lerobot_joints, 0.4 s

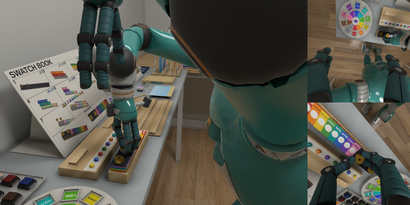R joints 134 39 -83 107 105 -83 -35, 405 42 72, 0 0 -100, -66 75 0, 15, tips 0 -17 145, 12 15 146, -12 16 146. L joints 170 85 -92 103 -47 115 -30, 375 250 346, 0 0 -100, 0 -100 0, 126, tips 0 75 145, 12 -74 147, -12 -74 147. Torso joints 338. Base. Camera 266 624 431, 9 -93 -36, -99 -10 0
{"right_j1.pos": 134.1, "right_j2.pos": 38.9, "right_j3.pos": -83.0, "right_j4.pos": 106.8, "right_j5.pos": 105.4, "right_j6.pos": -82.9, "right_j7.pos": -35.5, "right_grip.pos": 12, "right_thumb_x.pos": 0.0, "right_thumb_y.pos": -16.5, "right_thumb_z.pos": 144.6, "right_index_x.pos": 11.5, "right_index_y.pos": 14.6, "right_index_z.pos": 145.9, "right_middle_x.pos": -11.5, "right_middle_y.pos": 16.5, "right_middle_z.pos": 145.8, "left_j1.pos": 169.9, "left_j2.pos": 85.5, "left_j3.pos": -91.6, "left_j4.pos": 102.8, "left_j5.pos": -47.0, "left_j6.pos": 115.5, "left_j7.pos": -30.2, "left_grip.pos": 100, "left_thumb_x.pos": 0.0, "left_thumb_y.pos": 75.1, "left_thumb_z.pos": 145.4, "left_index_x.pos": 11.5, "left_index_y.pos": -74.1, "left_index_z.pos": 146.5, "left_middle_x.pos": -11.5, "left_middle_y.pos": -74.1, "left_middle_z.pos": 146.5, "t1.pos": 337.5, "forward.pos": 0.0, "left.pos": 0.0, "turn_left.pos": 0.0}

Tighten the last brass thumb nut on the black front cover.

{"right_j1.pos": 138.4, "right_j2.pos": 39.2, "right_j3.pos": -88.3, "right_j4.pos": 107.3, "right_j5.pos": 108.4, "right_j6.pos": -78.2, "right_j7.pos": 18.2, "right_grip.pos": 0, "right_thumb_x.pos": 0.0, "right_thumb_y.pos": -5.5, "right_thumb_z.pos": 140.6, "right_index_x.pos": 11.5, "right_index_y.pos": 6.4, "right_index_z.pos": 142.7, "right_middle_x.pos": -11.5, "right_middle_y.pos": 6.5, "right_middle_z.pos": 141.7, "left_j1.pos": 169.9, "left_j2.pos": 85.5, "left_j3.pos": -91.6, "left_j4.pos": 102.8, "left_j5.pos": -47.0, "left_j6.pos": 115.4, "left_j7.pos": -30.2, "left_grip.pos": 100, "left_thumb_x.pos": 0.0, "left_thumb_y.pos": 75.1, "left_thumb_z.pos": 145.4, "left_index_x.pos": 11.5, "left_index_y.pos": -74.1, "left_index_z.pos": 146.5, "left_middle_x.pos": -11.5, "left_middle_y.pos": -74.1, "left_middle_z.pos": 146.5, "t1.pos": 337.8, "forward.pos": -0.1, "left.pos": -0.2, "turn_left.pos": 0.0}
